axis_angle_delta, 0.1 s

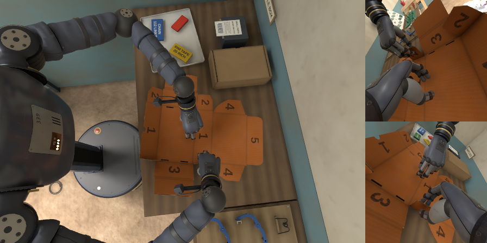R 553 -130 65, -4 1 -100, 19 98 0, 16, tips 15 32 124, 24 62 126, 6 62 125, -10 40 66, -21 39 60. L 517 21 40, 1 0 -100, -17 98 0, 32, tips 15 -23 125, 24 -70 125, 6 -70 125, -10 -41 66, -22 -39 59. Base. Camera 474 -149 902, 3 23 -97, 99 -12 0

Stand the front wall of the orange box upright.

right position: 0.0 0.0 0.0; gripper: 0.7; thumb: 0.0 0.4 0.0; index: 0.0 -0.6 0.0; middle: 0.0 -0.5 0.0; ring: 0.0 0.0 0.0; little: 0.0 0.1 0.0
left position: 0.0 0.0 0.0; gripper: 3.2; thumb: 0.0 0.0 0.0; index: 0.0 0.0 0.0; middle: 0.0 0.0 0.0; ring: 0.0 0.0 0.0; little: 0.0 0.0 0.0
base: 0.0 0.0 0.0
